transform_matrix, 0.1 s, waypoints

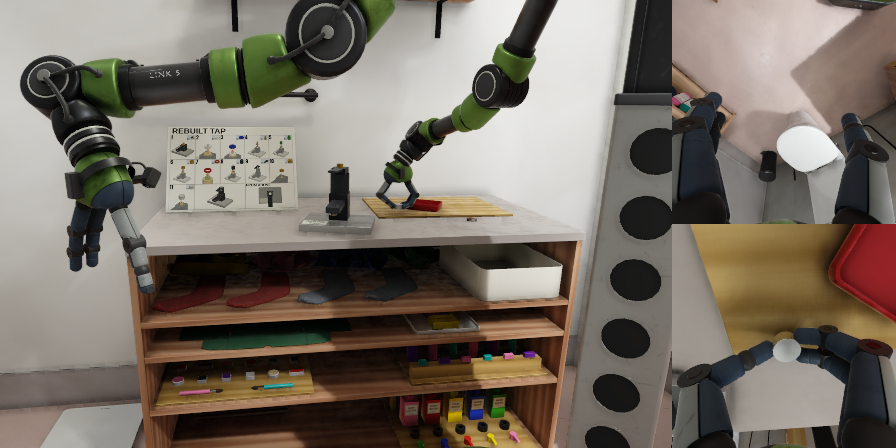R 558 -410 24, -1 -2 -100, -71 -70 2, 18, tips 0 -17 128, 12 18 130, -12 18 130. L 443 593 129, 0 0 -100, -100 0 0, 126, tips 0 75 145, 12 -74 147, -12 -74 147. Base. Camera -142 906 344, 56 -79 -24, -81 -58 1
right matrix: 0.705 -0.709 -0.015 0.558 -0.709 -0.705 -0.020 -0.410 0.004 0.025 -1.000 0.024; gripper: 0.018; thumb: 0.000 -0.017 0.128; index: 0.012 0.018 0.130; middle: -0.012 0.018 0.130
left matrix: 0.000 -1.000 -0.002 0.443 -1.000 0.000 -0.002 0.593 0.002 0.002 -1.000 0.129; gripper: 0.126; thumb: 0.000 0.075 0.145; index: 0.012 -0.074 0.147; middle: -0.012 -0.074 0.147
base: 0.000 0.000 0.000

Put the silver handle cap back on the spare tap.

right matrix: 0.705 -0.709 -0.017 0.558 -0.709 -0.705 -0.019 -0.410 0.002 0.025 -1.000 0.027; gripper: 0.002; thumb: 0.000 -0.011 0.126; index: 0.012 0.013 0.128; middle: -0.012 0.013 0.128
